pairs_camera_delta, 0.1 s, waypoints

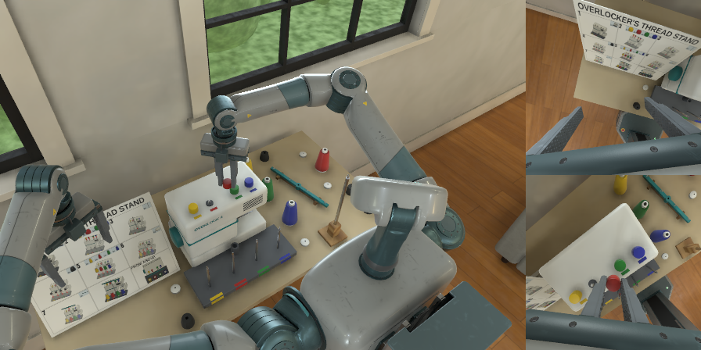R -107 21 1188, -2 69 72, 98 15 -12, 28. L -418 195 915, -3 69 72, 53 -60 60, 128. Base. Camera 1204, 3 -69 -72

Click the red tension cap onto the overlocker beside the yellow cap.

R: position x=-57 y=+27 z=-8 rotation rx=+0.4 ry=-0.1 rz=+0.3 grip=-28 | L: position x=+0 y=+0 z=+0 rotation rx=+0.0 ry=+0.2 rz=+0.2 | base forward=+0 left=+0 turn_left=+0.0
